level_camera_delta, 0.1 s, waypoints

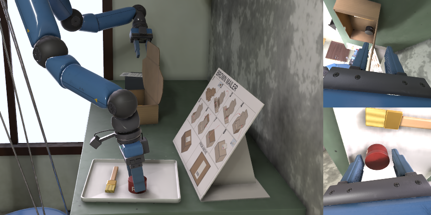R -56 561 1118, 16 99 5, -26 0 96, 64. L -71 378 1972, 15 73 -67, 96 4 26, 38. Base. Camera 593, 1 30 95, 100 -2 0

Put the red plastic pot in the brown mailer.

R500500500500500499497 L500500500 B500501500
